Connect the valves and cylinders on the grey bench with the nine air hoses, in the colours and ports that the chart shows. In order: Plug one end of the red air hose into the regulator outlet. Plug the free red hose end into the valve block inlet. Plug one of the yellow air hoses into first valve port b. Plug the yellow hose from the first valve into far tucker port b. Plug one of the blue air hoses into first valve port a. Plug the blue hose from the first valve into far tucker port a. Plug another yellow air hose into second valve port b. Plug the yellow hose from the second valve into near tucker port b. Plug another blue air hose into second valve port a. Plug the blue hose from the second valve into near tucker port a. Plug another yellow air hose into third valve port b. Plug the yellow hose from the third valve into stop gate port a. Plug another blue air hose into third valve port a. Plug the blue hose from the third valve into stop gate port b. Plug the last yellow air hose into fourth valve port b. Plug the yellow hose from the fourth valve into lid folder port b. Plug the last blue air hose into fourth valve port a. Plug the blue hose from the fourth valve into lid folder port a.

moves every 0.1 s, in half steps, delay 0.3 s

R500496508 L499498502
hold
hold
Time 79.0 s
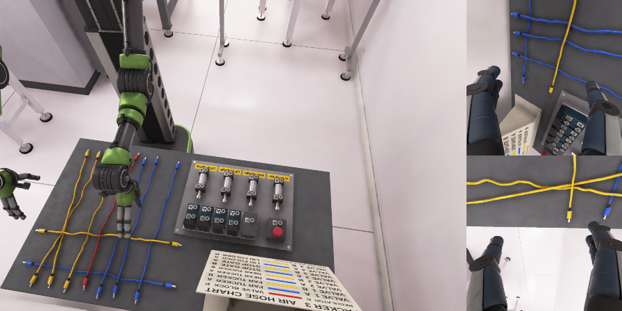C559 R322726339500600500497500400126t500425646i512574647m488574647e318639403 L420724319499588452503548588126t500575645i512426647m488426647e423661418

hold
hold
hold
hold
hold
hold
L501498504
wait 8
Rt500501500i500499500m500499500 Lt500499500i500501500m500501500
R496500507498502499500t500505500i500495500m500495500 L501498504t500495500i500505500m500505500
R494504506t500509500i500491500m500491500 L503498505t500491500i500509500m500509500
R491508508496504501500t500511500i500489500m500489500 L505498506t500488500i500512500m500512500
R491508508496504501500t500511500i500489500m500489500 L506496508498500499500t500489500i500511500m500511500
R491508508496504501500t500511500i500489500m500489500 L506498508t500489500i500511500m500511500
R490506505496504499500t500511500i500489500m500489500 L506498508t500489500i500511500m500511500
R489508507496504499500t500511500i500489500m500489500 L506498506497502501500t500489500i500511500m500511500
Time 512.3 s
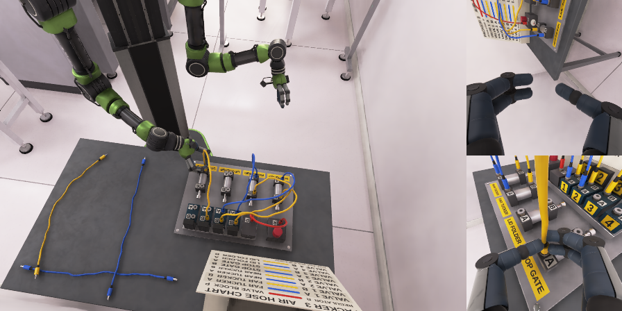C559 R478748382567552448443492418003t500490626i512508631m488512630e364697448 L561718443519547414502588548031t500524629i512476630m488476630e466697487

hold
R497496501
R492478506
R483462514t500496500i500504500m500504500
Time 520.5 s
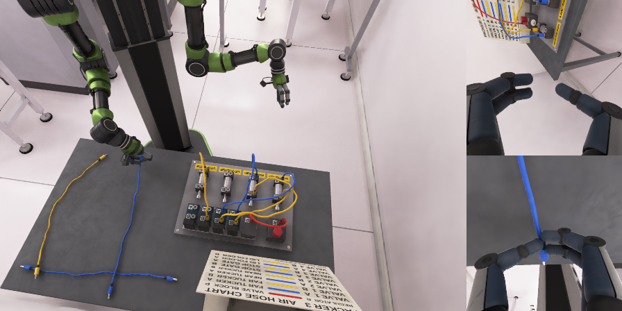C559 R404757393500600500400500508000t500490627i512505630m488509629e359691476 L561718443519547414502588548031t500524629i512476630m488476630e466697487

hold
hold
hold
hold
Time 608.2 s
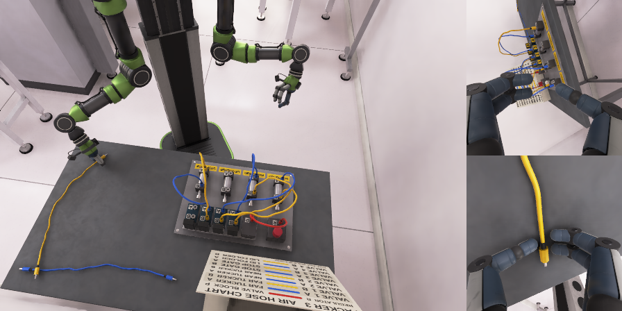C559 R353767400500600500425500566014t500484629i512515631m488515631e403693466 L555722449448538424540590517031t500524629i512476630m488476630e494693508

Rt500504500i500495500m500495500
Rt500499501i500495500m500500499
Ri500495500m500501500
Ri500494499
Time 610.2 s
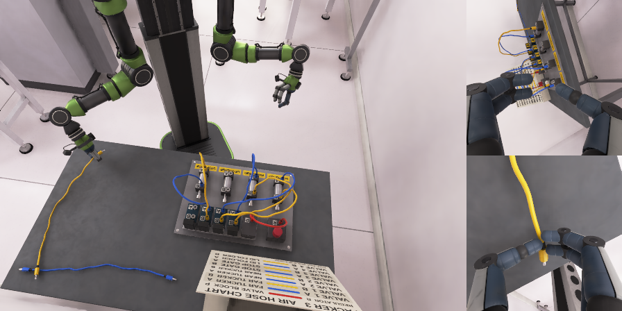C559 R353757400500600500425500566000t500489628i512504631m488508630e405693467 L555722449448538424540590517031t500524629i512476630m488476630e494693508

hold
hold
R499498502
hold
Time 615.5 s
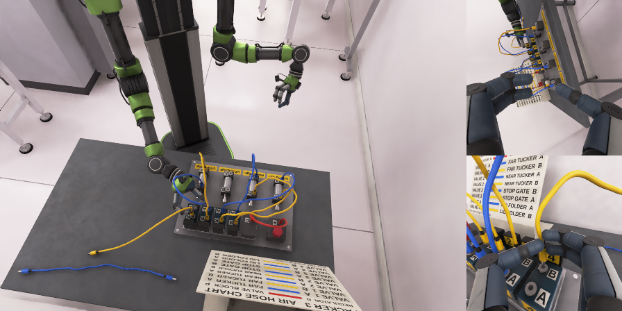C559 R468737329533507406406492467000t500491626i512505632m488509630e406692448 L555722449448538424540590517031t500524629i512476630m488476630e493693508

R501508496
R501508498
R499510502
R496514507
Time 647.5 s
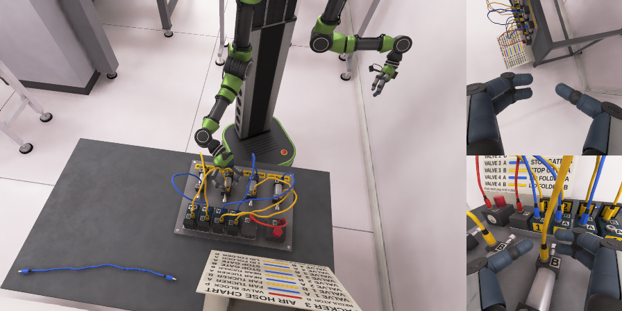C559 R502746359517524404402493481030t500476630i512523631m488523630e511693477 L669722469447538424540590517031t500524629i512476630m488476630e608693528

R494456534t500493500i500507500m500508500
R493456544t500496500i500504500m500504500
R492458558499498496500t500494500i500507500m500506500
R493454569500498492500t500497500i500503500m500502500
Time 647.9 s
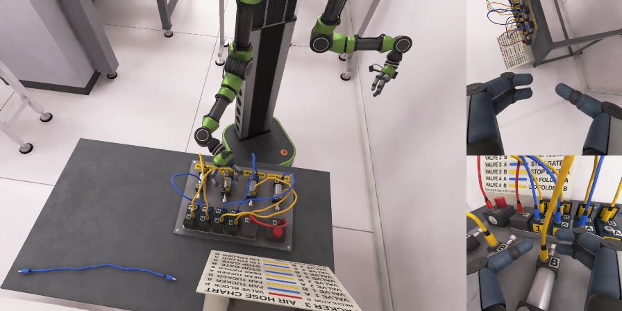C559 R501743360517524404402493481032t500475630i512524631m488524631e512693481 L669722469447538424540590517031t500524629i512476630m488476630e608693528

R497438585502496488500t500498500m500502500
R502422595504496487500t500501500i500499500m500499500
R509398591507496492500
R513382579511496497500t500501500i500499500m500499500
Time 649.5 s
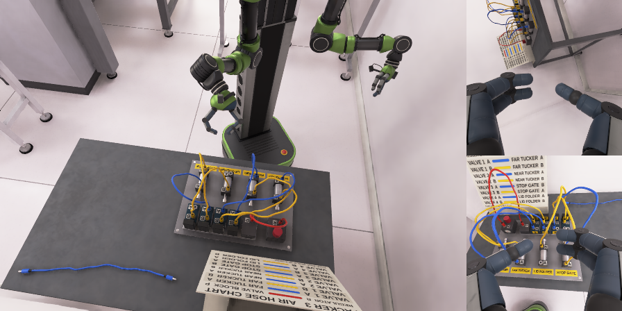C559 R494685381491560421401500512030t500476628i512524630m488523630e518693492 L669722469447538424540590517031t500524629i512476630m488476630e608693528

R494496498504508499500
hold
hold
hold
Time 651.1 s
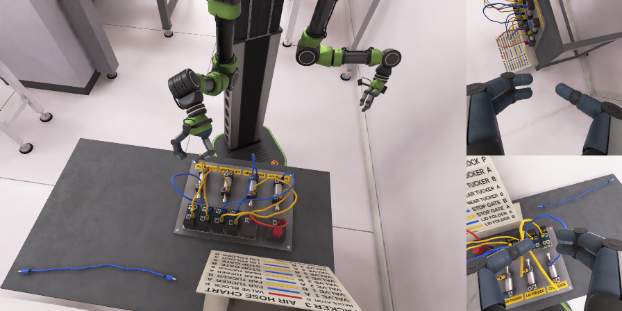C559 R467682348476569432406500533031t500476629i512524631m488523630e489693454 L646722440448538424540590517031t500524629i512476630m488476630e582693496

B520463500
B514474500
B508486500
hold
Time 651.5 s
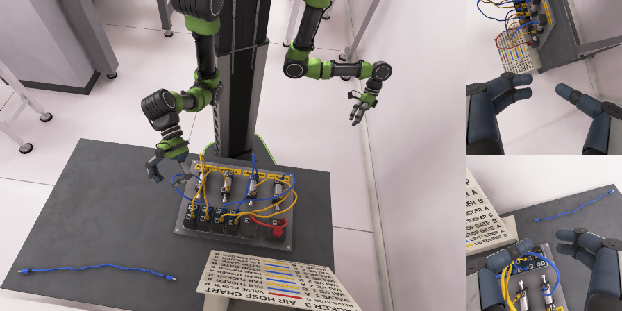C559 R452683329476570432406500533031t500476629i512524631m488523630e476693437 L631722421448538424541590517031t500524629i512476630m488476630e569693479

hold
hold
hold
hold
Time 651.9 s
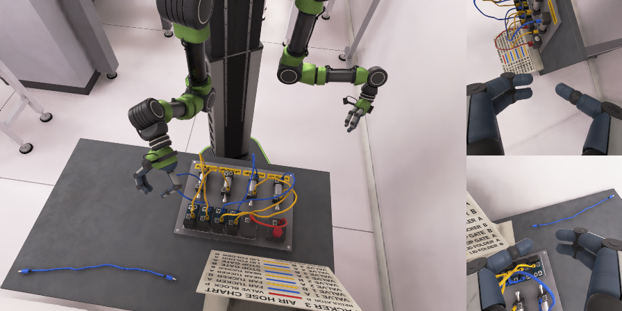C559 R448682325476570432406500533031t500476629i512524631m488523630e474693434 L628722417448538424540590517031t500524629i512476630m488476630e566693476

hold
hold
hold
hold
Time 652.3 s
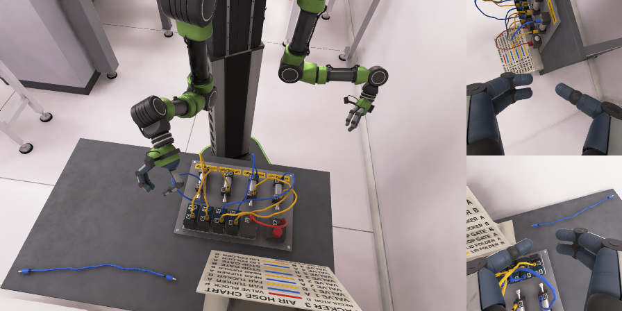C559 R449682325476569432406500533031t500476629i512524631m488523630e473693433 L628722417448538424540590517031t500524629i512476630m488476630e566693476

R494510479506514495500
R486524452513530492500
R476540423523546486500
R474550408526556483500
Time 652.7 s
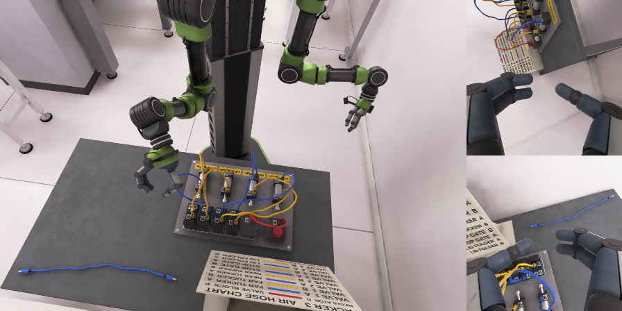C559 R449682325476569432406500533031t500476629i512524631m488523630e473693433 L628722417448538424540590517031t500524629i512476630m488476630e566693476

R476558402529560482500
R480566402527562479500
R486574403526562477500
R491584407523562474500
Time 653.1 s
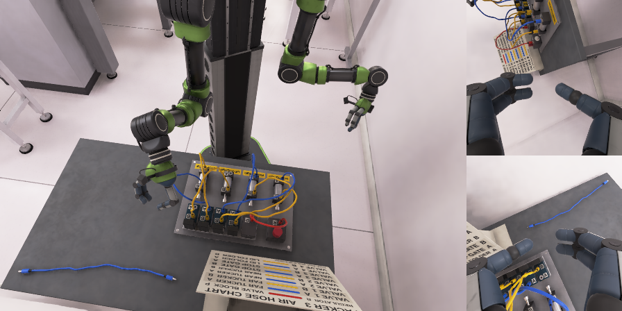C559 R445689314467579449417501555031t500476629i512524631m488523630e469693419 L628722417448538424540590517031t500524629i512476630m488476630e566693476

R498596411522560471500
R500608418518558468500
R500618427518556464500
R498626439514554461500
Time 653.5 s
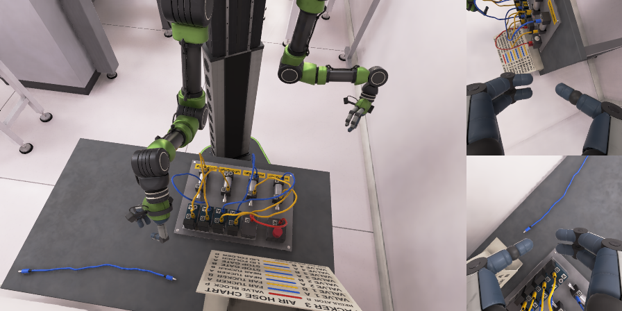C559 R443702298464590474441500580031t500476629i512524631m488523630e467689402 L628722417448538424540590517031t500524629i512476630m488476630e566693476

R496632453511552457500
R495636463507550458500
R498638472504548461500
R503636478501546469500
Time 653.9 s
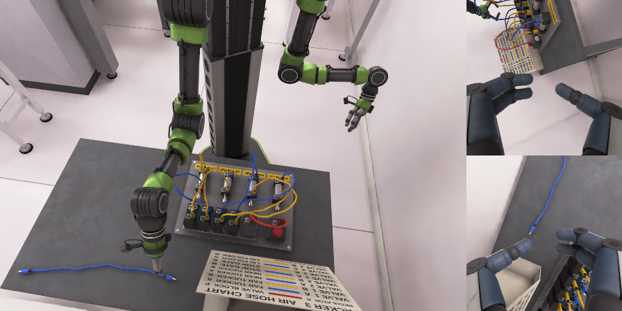C559 R443721287478597493468499595031t500476629i512524631m488523630e465683390 L628722417448538424540590517031t500524629i512476630m488476630e566693476

R510620482500540479500
R511598485499534489500
R511562493
R507532498
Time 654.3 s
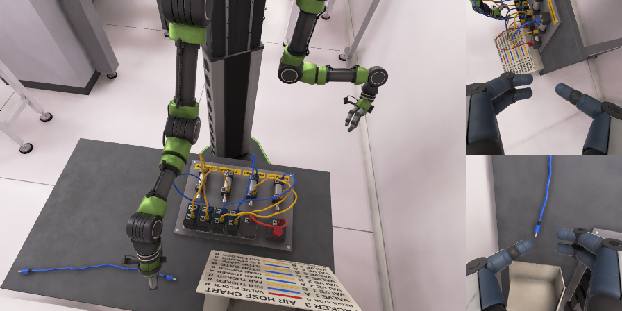C559 R444743282497600500494500600031t500476629i512524631m488523630e462679383 L628722417448538424540590517031t500524629i512476630m488476630e566693476

hold
hold
hold
hold
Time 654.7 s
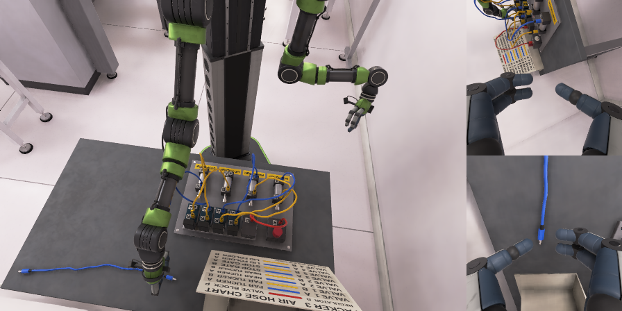C559 R445753280500600500506500600031t500476629i512524631m488523630e462678380 L628722417448538424540590517031t500524629i512476630m488476630e566693476

R497520501500502500500
R496540501
R494558500500504500500
R494560498
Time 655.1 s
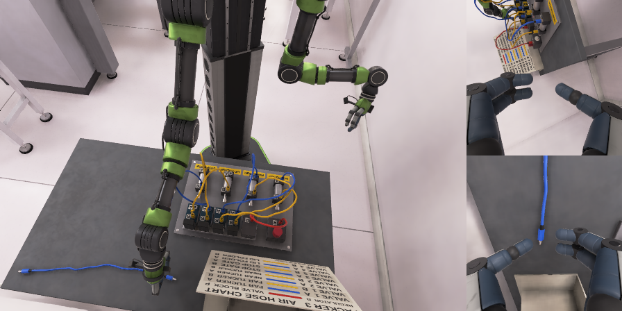C559 R445754280500600500506500600031t500476629i512524631m488523630e462678380 L628722417448538424540590517031t500524629i512476630m488476630e566693476

R496552501
R497538501
R499526502
R499516502
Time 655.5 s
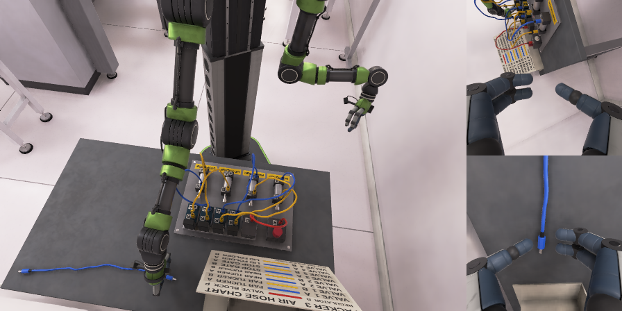C559 R445763279500600500508500600031t500476629i512524631m488523630e461674375 L628722417448538424540590517031t500524629i512476630m488476630e566693476

hold
R501504503
hold
hold
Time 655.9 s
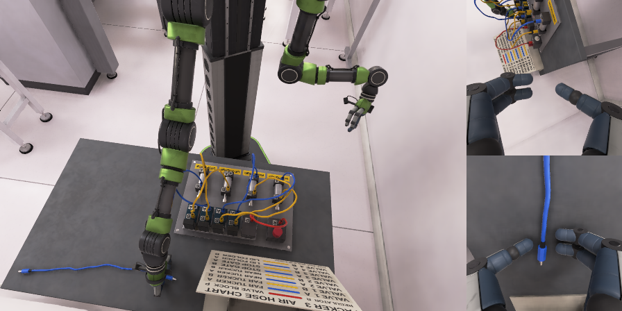C559 R444767279500600500508500600031t500476629i512524631m488523630e461672372 L628722417448538424540590517031t500524629i512476630m488476630e566693476

R501500504
Rt500504500i500496500m500496500
Ri500495500m500495500
Rt500505500i500495500m500495500
Rt500504501i500495500m500495500
Rt500504501i500495500m500495500
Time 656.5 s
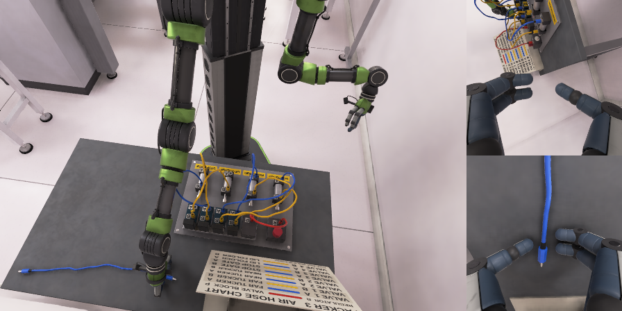C559 R444768279500600500508500600028t500477629i512522631m488522630e461672372 L628722417448538424540590517031t500524629i512476630m488476630e566693476

Rt500504501i500495500m500495500
Rt500505500i500495500m500495500
Rt500505500i500495500m500495500
Rt500505500i500495500m500495500
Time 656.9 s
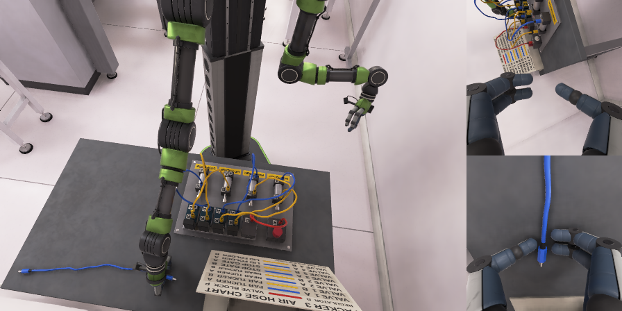C559 R444767279500600500508500600017t500482629i512516631m488516630e461672372 L628722417448538424540590517031t500524629i512476630m488476630e566693476

Rt500504500i500495500m500495500
Rt500499501i500495500m500499500
Rt500499500i500494499
Ri500494499m500501499
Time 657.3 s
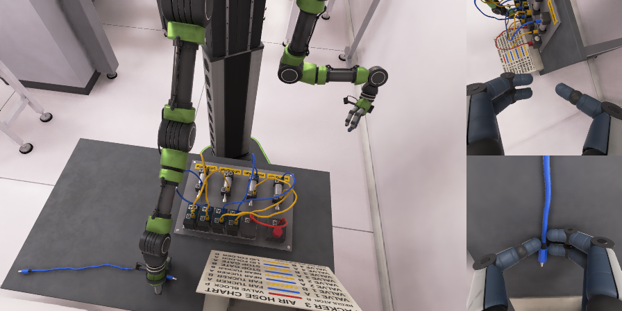C559 R444768279500600500508500600006t500488629i512511631m488511631e461672372 L628722417448538424540590517031t500524629i512476630m488476630e566693476

Ri500494499
Ri500494499
Ri500494499
Rt500502499i500497498m500497499
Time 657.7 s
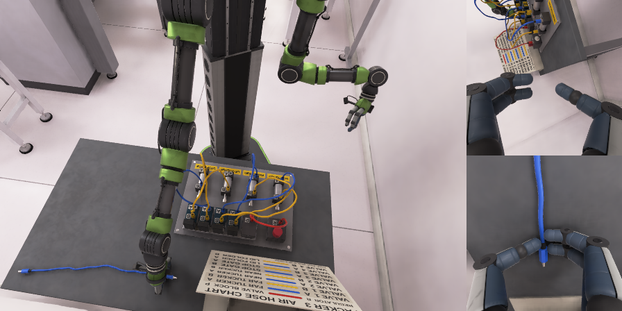C559 R444768280500600500508500600005t500487629i512507631m488511631e461672373 L628722417448538424540590517031t500524629i512476630m488476630e566693476

Rt500509495i500493495m500493496
R500498500t500514491i500489492m500489494
R499490502t500515489i500488491m500488493
R499480502499496502500i500488492
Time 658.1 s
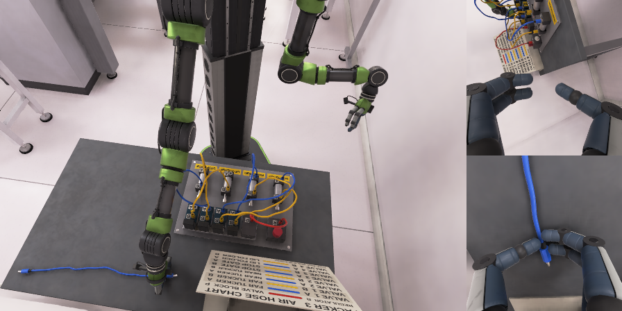C559 R444768280500600500508500600004t500487629i512505631m488512630e461672372 L628722417448538424540590517031t500524629i512476630m488476630e566693476

R499466504500488506500t500514491m500490495
R497454501500478513500
R494446505499468516500
R491444503499462516500
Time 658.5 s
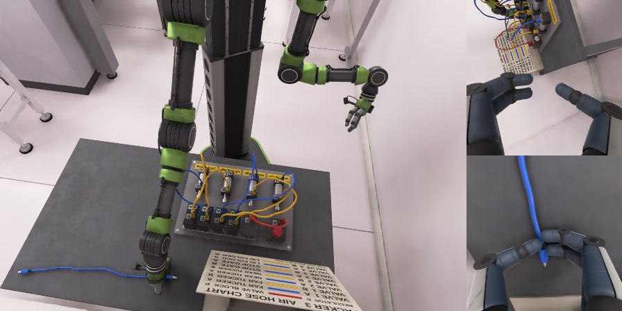C559 R444766279500600500507500600001t500489628i512504630m488509629e461673374 L628722417448538424540590517031t500524629i512476630m488476630e566693476

R491458503500470513500
hold
hold
hold
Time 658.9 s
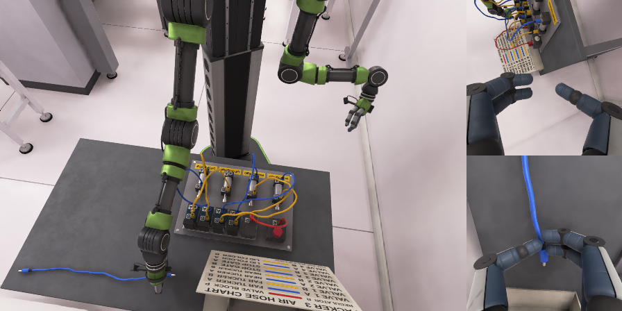C559 R443758280491600499490500600000t500489628i512504630m488509629e462677379 L628722417448538424540590517031t500524629i512476630m488476630e566693476

hold
hold
hold
hold
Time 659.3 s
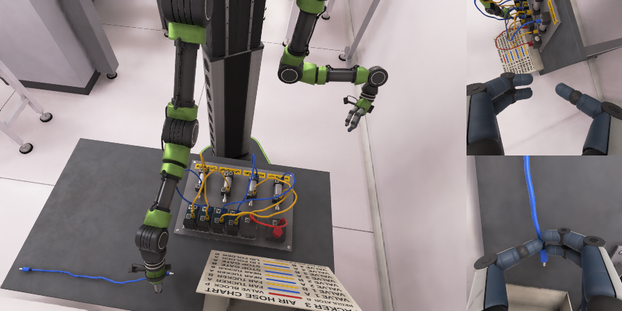C559 R442756279489599499485500599000t500489627i512504630m488509629e462677379 L628722417448538424540590517031t500524629i512476630m488476630e566693476

hold
hold
hold
hold
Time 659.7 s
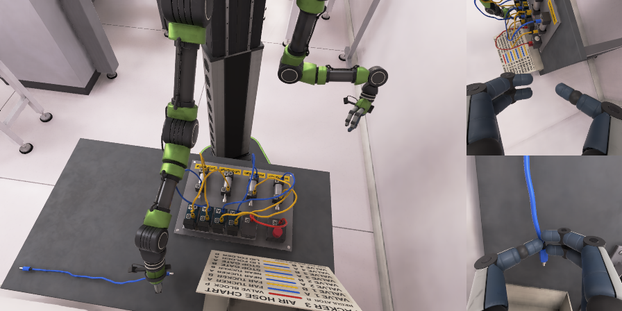C559 R442756280490599499485500599000t500490627i512504630m488509629e462677379 L628722417448538424540590517031t500524629i512476630m488476630e566693476

hold
hold
Rm500490494
hold
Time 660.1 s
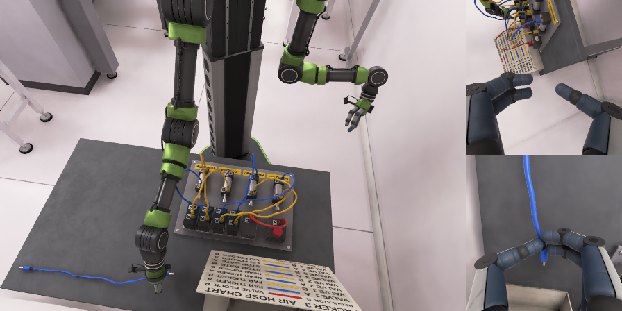C559 R442756279490599499485500599000t500490627i512504631m488509629e462677379 L628722417448538424540590517031t500524629i512476630m488476630e566693476

hold
hold
hold
hold
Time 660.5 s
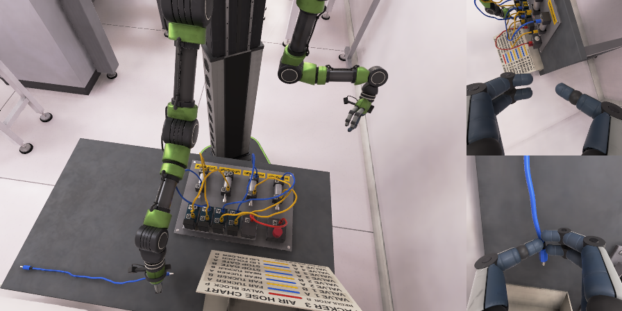C559 R442756279490599499485500599000t500490627i512504631m488509629e462677379 L628722417448538424540590517031t500524629i512476630m488476630e566693476

hold
hold
hold
hold
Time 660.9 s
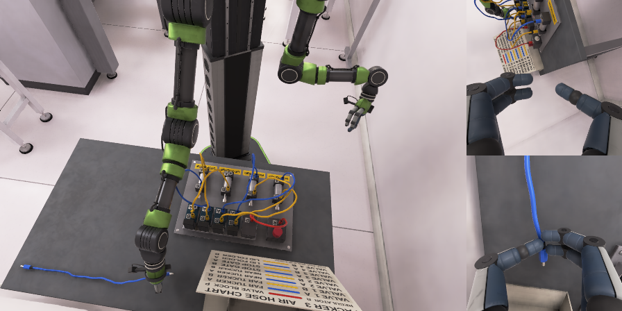C559 R442757279490599499485500599000t500490627i512504631m488509629e462677379 L628722417448538424540590517031t500524629i512476630m488476630e566693476

hold
hold
hold
hold
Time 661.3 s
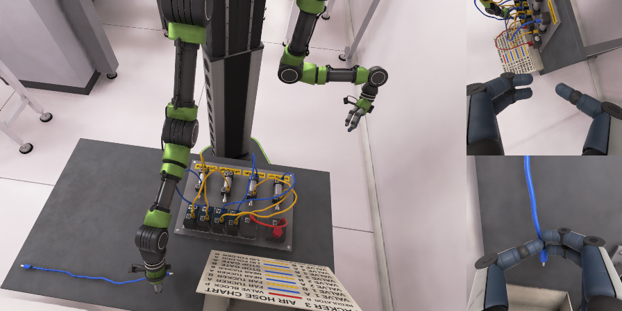C559 R442757279490599499485500599000t500490627i512504631m488509629e462677379 L628722417448538424540590517031t500524629i512476630m488476630e566693476

hold
hold
hold
hold
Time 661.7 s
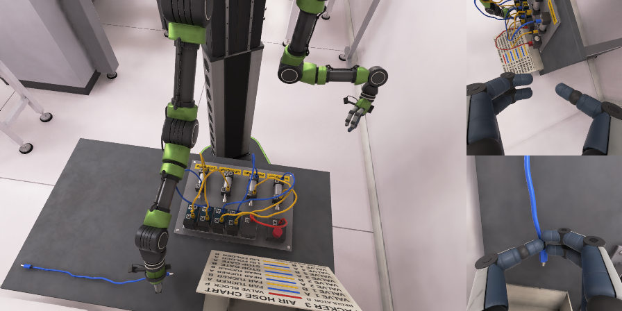C559 R442757279490599499485500599000t500491627i512504631m488509629e462677379 L628722417448538424540590517031t500524629i512476630m488476630e566693476

hold
hold
hold
hold
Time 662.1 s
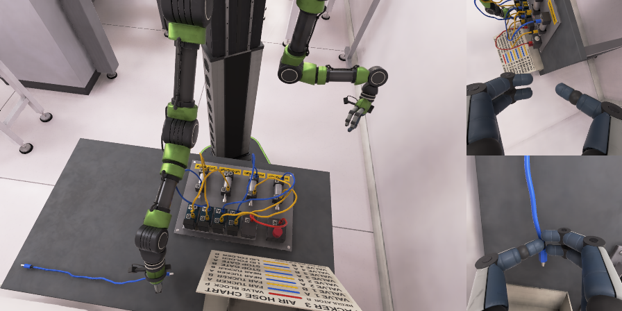C559 R442757279490599499485500599000t500491626i512505631m488509630e462677379 L628722417448538424540590517031t500524629i512476630m488476630e566693476

R496478511496480511500
R491460522493462523500i500487491
R486442531488446532500
R484436537486440538500
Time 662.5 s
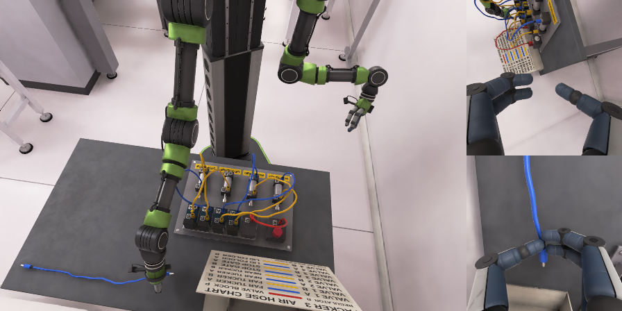C559 R442757279489599499485500599000t500491626i512505631m488509630e462678380 L628722417448538424540590517031t500524629i512476630m488476630e566693476

R483434541482440538500
R482438543479440540500
R481440547475442538500
R481442548472442537500
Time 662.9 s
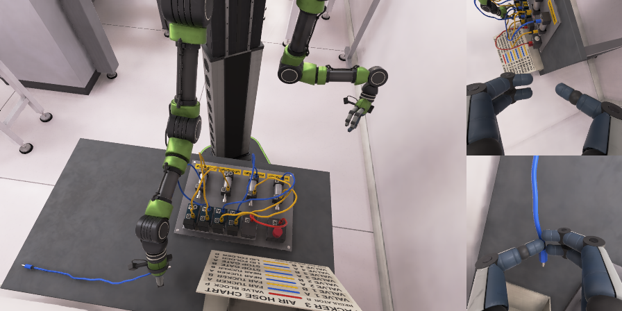C559 R440748284474596487458501591000t500491626i512505631m488509630e464685393 L628722417448538424540590517031t500524629i512476630m488476630e566693476

R480444550468442536500
R481446553465440533500
R483450555462440528500
R484454558461438524500
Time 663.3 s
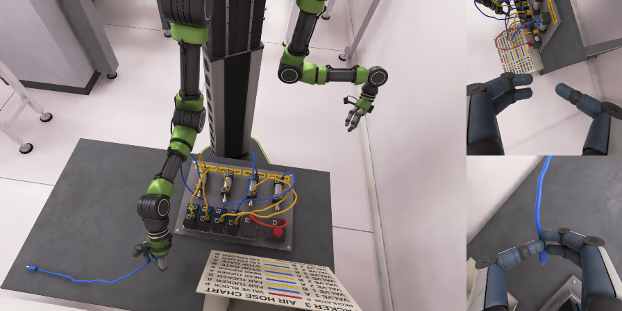C559 R437738290463586464431501572000t500491626i512504632m488509630e467691409 L628722417448538424540590517031t500524629i512476630m488476630e566693476

R486456558461438519500
R492460560461438517500
R497464562458438512500
R503470566460438508500
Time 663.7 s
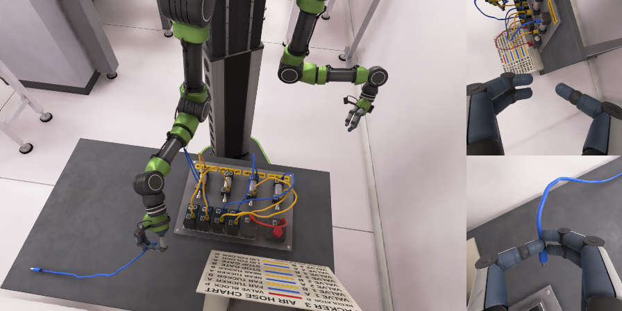C559 R434730298468570436411501545000t500491626i512504632m488509629e469693423 L628722417448538424540590517031t500524629i512476630m488476630e566693476

R507476565459438504500
R508480561461442503500
R507488544472458502500
R503492524
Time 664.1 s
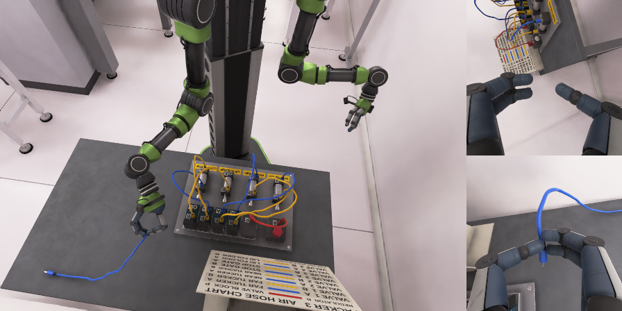C559 R434725308491552415401501512000t500491626i512505632m488509629e471693428 L628722417448538424540590517031t500524629i512476630m488476630e566693476

hold
hold
hold
hold
